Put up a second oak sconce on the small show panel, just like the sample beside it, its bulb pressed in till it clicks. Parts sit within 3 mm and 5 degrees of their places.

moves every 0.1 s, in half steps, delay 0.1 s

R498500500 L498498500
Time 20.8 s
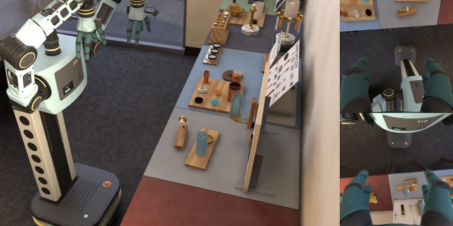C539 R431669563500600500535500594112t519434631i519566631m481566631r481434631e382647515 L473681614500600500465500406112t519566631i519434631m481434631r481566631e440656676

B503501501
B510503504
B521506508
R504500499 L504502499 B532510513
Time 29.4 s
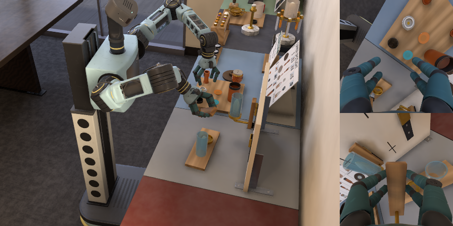C539 R552748571576560475443543430033t519475630i519525631m481525631r481475631e499674518 L551754639500600500593500538064t519540631i519460631m481461631r481540631e510687703

R648462540409468440500
R644464536414476443500e533552613
R633468529424482451500e537576573
R637470520444488462500t500516495i500455479m500455479r500530485e535580531
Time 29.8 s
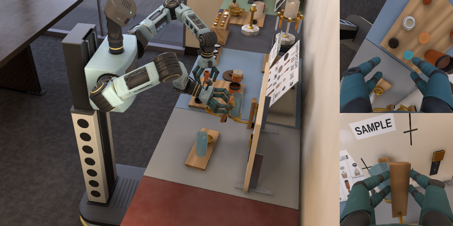C539 R572742575593519470467516407032t518487624i519535632m481535632r481486626e504677540 L550753639501600500593499537064t519540631i519460631m481461631r481540631e510687703

R510508504502500504500t501507500i500448478m500448478r500520491 B500500500
hold
hold
Rt500510498r500523488
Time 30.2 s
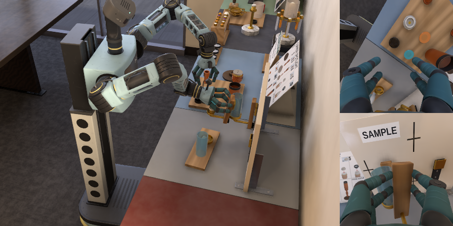C539 R572741575594515470468513406033t519488625i519536632m481536632r481487626e504679541 L550754639500600500593500537064t519540631i519460631m481461631r481540631e510687702

hold
R516508505
R514508505
R512506503
hold
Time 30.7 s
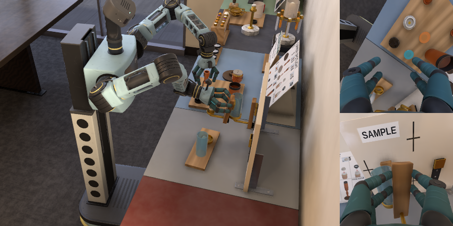C539 R572742575594515470468514406033t519487625i519536632m481536632r481487627e505679541 L550753639500600500593500537064t519540631i519460631m481461631r481540631e510687703

R510504504
R510504502
R508504502
R506504502
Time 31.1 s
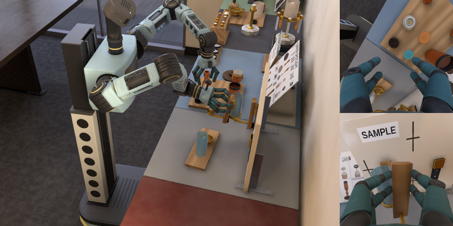C539 R571742575594516470468514406033t519486626i519535632m481534632r481485628e504678541 L550754639500600500593500537064t519540631i519460631m481461631r481540631e510687703

R506502502
R504502502t499513495r500527486
R504502502
R502502500
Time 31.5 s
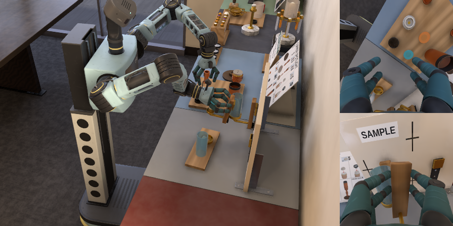C539 R571742574594516470468514406033t519484627i519533632m481533632r481484628e504678541 L551754639500600500593500537064t519540631i519460631m481461631r481540631e510687703

R496502494t500515494i500454479m500454479r500529484
R487500483
R482496461496500500500i500456480m500456480
R477492433494500498500t500519492i500458482m500458482r500532482
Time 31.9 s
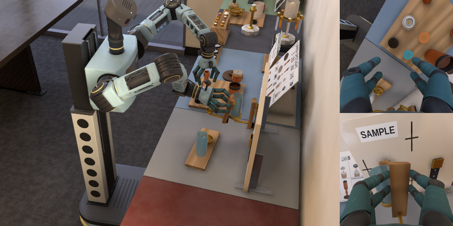C539 R570742574594516470468513406033t519481628i519531632m481531632r481481629e504677540 L551754639500600500593500537064t519540631i519460631m481461631r481540631e510687703

R480486405490500494500
R489486384486500491500e485488425
R505488372484500489500e486508397
R518494365483502489500e487534374
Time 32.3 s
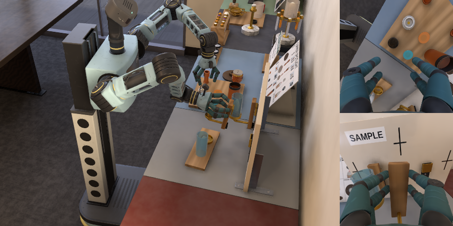C539 R568740561595513470469509405033t518480629i519529632m481530631r481480630e501673532 L551754639500600500593500537064t519540631i519460631m481461631r481540631e510687703

R528500369484502491500e482548371
R535502376486502491500e477552379
R536502396488500493500e474550397
R537502418492500494500t500521490r500534480e479548425
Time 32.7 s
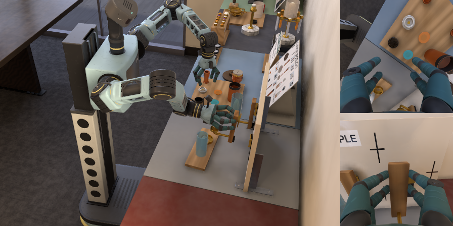C539 R572739540595505469469502405033t518480629i519529632m481530631r481480630e498679512 L551754639500600500593500537064t519540631i519460631m481461631r481540631e510688703

R534502444494500496500e484540445
R525502467e490532464
R515500483e495522478
hold
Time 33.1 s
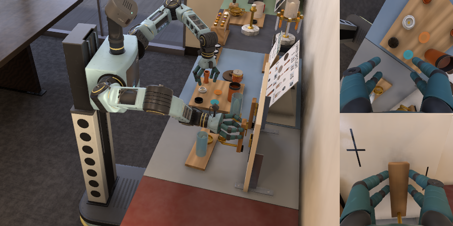C539 R577740529595501468468499405033t518480628i519529632m481530631r481480630e495686501 L551754639500600500593500537064t519540631i519460631m481461631r481540631e510688703

hold
hold
hold
Ri499460483m499460483
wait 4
R496496500
Ri499460483m499460483r499535479
hold
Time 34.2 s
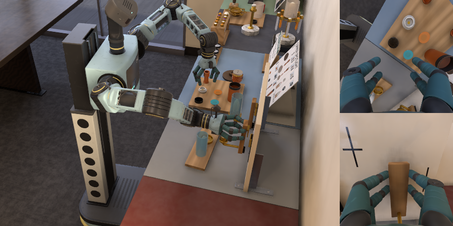C539 R579740528595501469469499405033t518480628i519529632m481530631r481480630e494687500 L551754639500600500593500537064t519540631i519460631m481461631r481540631e510687703

R498498500
hold
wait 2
R500498500e500510494
R504498498500500498500t501522490i499460484m499460484r499535479e500516492
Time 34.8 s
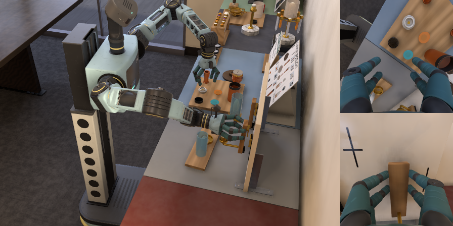C539 R579740528595501468469499405033t518480628i519529632m481530631r481480630e494687500 L551754639500600500593500537064t519540631i519460631m481461631r481540631e510687703

R508498496502500498500e500522490
R512498495i499460484m499460484r499535479e500522490
R512498495502500498500i499460483m499460483r499535478e500520490
R512500495e502524492
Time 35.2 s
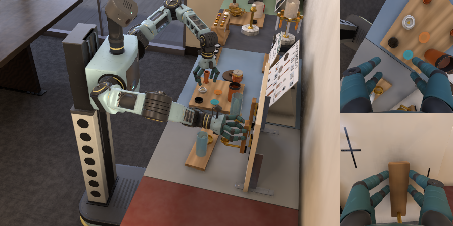C539 R580740528595500468468500405033t519481628i519530632m481530632r481480630e494690498 L551754639500600500593500537064t519540631i519460631m481461631r481540631e510688703

R510502496e500524490
R506504498500500498500i499460484m499460483r499535478e502526492
R502506498e500526490
R498510498e500526490
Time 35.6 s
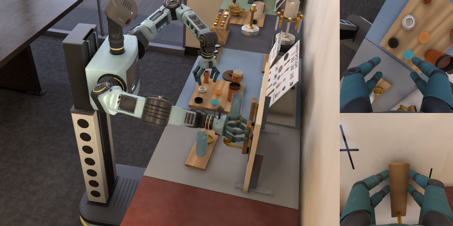C539 R582741527595500468468501405033t519481628i519530632m481530632r481480629e494693496 L551754639500600500593500537064t519540631i519460631m481461631r481540631e510688703

R498514498e502526494
R498514500e500524492
R496514500e500526492
R496514500e498526490
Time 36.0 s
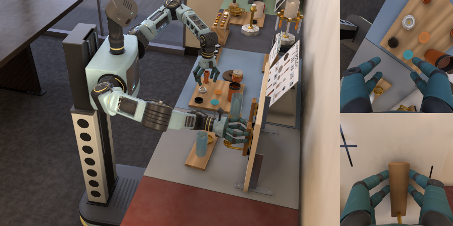C539 R582743527595499468468501405033t519481628i519530632m481530632r481480629e494697495 L551754639500600500593500537064t519540631i519460631m481461631r481540631e510688703

R496514500e500526494
R496514500e502524498
R496514502i499460484m499460484r499535478
R496512502i499460484m499460484r499535478
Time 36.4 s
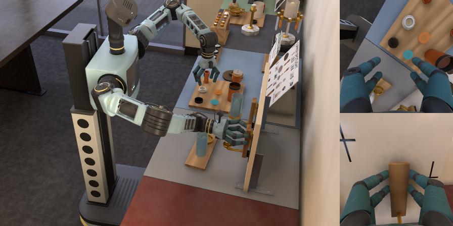C539 R582745527595499468468501405033t519481628i519530632m481530632r481480629e494701494 L551754639500600500593500537064t519540631i519460631m481461631r481540631e510688703

R496514500t500522489i499460484m499460484r499535477
R496514500
R496514500
R496514502
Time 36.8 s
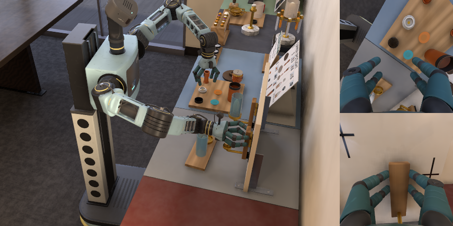C539 R583748527595499468468501405033t519481628i519530632m481530632r481481629e494703494 L551754639500600500593500537064t519540631i519460631m481461631r481540631e510687703

R496512502
R496510500
hold
R498498500500500500500
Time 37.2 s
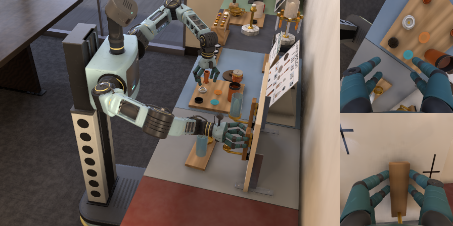C539 R583749527595499468468501405033t519481628i519530632m481530632r481481629e495704494 L551754639500600500593500537064t519540631i519460631m481461631r481540631e510687703

R496498500
hold
R496498500i499459484m499459484r499535477
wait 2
Rt500516493i499470491m499470491r499527486 Lt500501500i500499500m500498500r500501500
R496498500502498500500t500505498i500491498m500491498r500508497
Rt500499500i500501500m500501500r500499500
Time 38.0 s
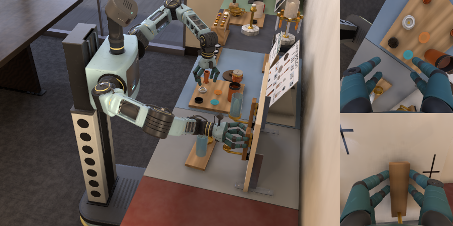C539 R583749527595499467467500405034t519481628i519531632m481531632r481481629e495704495 L551754639500600500593500537065t519540631i519460631m481460631r481540631e510687703

Rt500497500i500503500m500503500r500497500
R496498498t500494501i500505500m500505500r500494501
Rt500491502i500504499m500503499r500490501
Rt500491502i500501499
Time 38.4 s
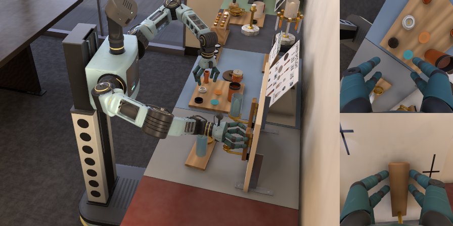C539 R582749527595499468468501405040t519477628i519534632m481534632r481477629e495704494 L551754639500600500593500537065t519541631i519459631m481459631r481540631e510687703

R498500500t499494502i500497499m500498499
Rm500497500r500497501
R494498498m500497500r500498501
R486496499t500492501i500506500m500506500r500491501
